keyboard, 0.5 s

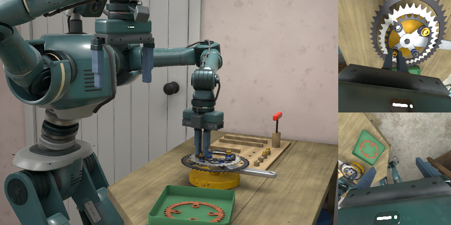R -91 133 996, 0 100 1, -74 0 -67, 110. L 101 390 1369, 0 100 0, 85 0 -52, 12. Base. Camera 1339, 0 20 98, 100 -1 0

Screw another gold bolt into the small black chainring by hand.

L> e13 x12
